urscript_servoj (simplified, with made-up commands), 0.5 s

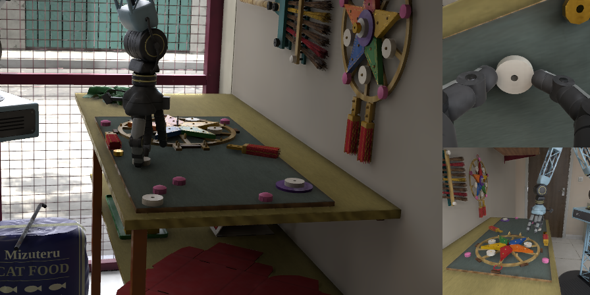R joints 40 22 17 140 -19 20 -45, 431 -170 35, 0 0 -100, 77 63 0, 36, tips 0 -33 175, 30 117 163, 0 27 177, -30 117 163. Torso joints 467. Base. Camera -670 -1577 517, 68 69 -25, 72 -69 5
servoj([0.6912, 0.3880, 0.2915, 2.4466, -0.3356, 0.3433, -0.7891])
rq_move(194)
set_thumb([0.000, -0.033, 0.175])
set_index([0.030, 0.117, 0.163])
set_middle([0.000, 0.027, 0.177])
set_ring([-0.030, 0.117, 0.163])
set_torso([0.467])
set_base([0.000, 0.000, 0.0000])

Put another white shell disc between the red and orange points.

servoj([0.6458, 0.2894, 0.3820, 2.3818, -0.2167, 0.5013, -0.7131])
rq_move(219)
set_thumb([0.000, -0.019, 0.172])
set_index([0.030, 0.101, 0.174])
set_middle([0.000, 0.011, 0.172])
set_ring([-0.030, 0.101, 0.174])
set_base([0.000, 0.000, -0.0003])
